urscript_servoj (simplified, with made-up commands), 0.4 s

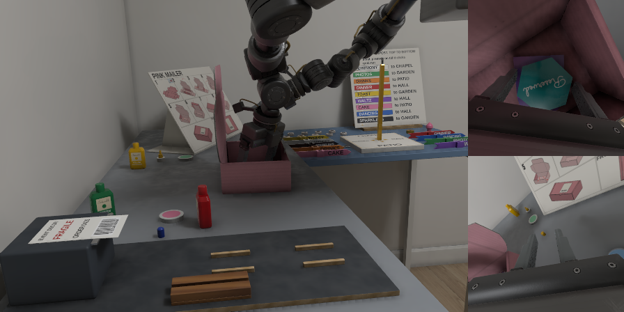R joints 33 56 -78 110 22 -39 84, 566 -302 135, 87 17 -47, 0 -94 -34, 32. L joints 68 -4 -109 70 -50 -28 127, 525 -60 24, 29 -18 -94, -52 -85 0, 96. Torso joints 855. Base. Camera 298 918 305, 27 -93 -25, -96 -27 -5
right: servoj([0.5830, 0.9821, -1.3641, 1.9219, 0.3762, -0.6785, 1.4598])
right: rq_move(182)
left: servoj([1.1861, -0.0621, -1.8991, 1.2278, -0.8687, -0.4868, 2.2173])
left: rq_move(33)
set_torso([0.855])
set_base([0.000, 0.000, 0.0000])

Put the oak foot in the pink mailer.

right: servoj([0.5816, 0.9803, -1.3648, 1.9189, 0.3787, -0.6765, 1.4580])
left: servoj([1.3276, -0.0261, -1.8040, 1.4683, -1.0923, -0.4960, 2.4203])
left: rq_move(121)
set_torso([0.856])
set_base([0.000, 0.000, 0.0001])
